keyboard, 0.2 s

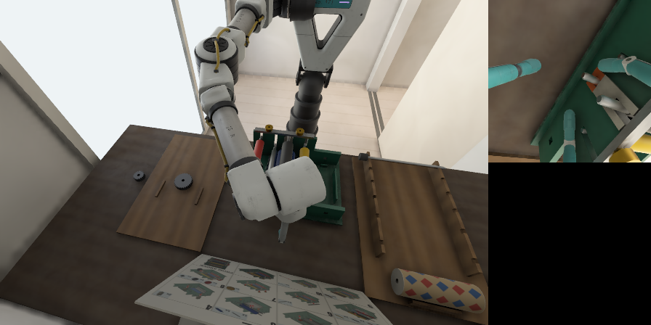R 90 584 284, 6 96 29, 21 -29 93, 78, tips 0 -45 199, 39 23 199, -39 22 199. Base. Camera 644, -3 77 63, 100 4 0

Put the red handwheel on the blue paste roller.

> d2 w8
